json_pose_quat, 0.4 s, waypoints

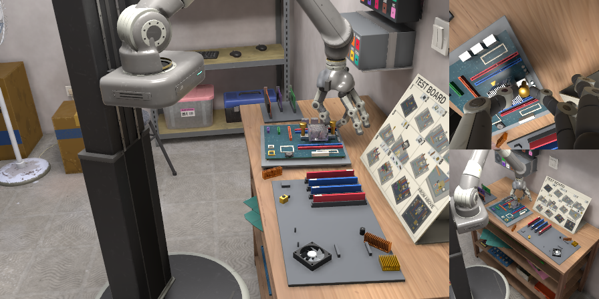R 527 301 92, 0 0 -100, 97 -26 0, 16, tips 0 -21 175, 30 98 175, 0 18 177, -30 98 175. Base. Camera 713 -1104 717, -33 83 -46, 94 34 -7
{"arm": {"position": [0.527, 0.301, 0.092], "rotation": [0.001, -0.792, -0.610, 0.002], "gripper": 0.016, "thumb": [0.000, -0.021, 0.175], "index": [0.030, 0.098, 0.175], "middle": [0.000, 0.018, 0.177], "ring": [-0.030, 0.098, 0.175]}, "base": [0.000, 0.000, 0.000]}

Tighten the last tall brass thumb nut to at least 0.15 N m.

{"arm": {"position": [0.526, 0.302, 0.093], "rotation": [0.000, -0.805, -0.593, 0.001], "gripper": 0.001, "thumb": [0.000, -0.002, 0.167], "index": [0.030, 0.096, 0.175], "middle": [0.000, -0.011, 0.164], "ring": [-0.030, 0.097, 0.176]}}
